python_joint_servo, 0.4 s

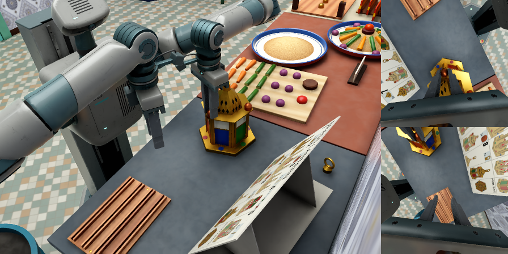R joints 124 29 -83 108 -54 102 23, 454 -98 240, 0 0 -100, 88 -47 0, 42. L joints 117 37 -85 123 -60 96 -19, 434 142 151, 0 0 -100, -96 30 0, 23. Torso joints 487. Base. Camera 939 -449 794, -53 52 -67, 75 66 -8
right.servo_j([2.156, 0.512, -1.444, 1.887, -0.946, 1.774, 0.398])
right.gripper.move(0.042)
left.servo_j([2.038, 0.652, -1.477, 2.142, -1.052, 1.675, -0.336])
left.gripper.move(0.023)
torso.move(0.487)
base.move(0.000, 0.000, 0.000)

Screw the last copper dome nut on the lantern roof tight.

left.servo_j([2.013, 0.649, -1.445, 2.139, -1.057, 1.697, -0.571])
left.gripper.move(0.033)
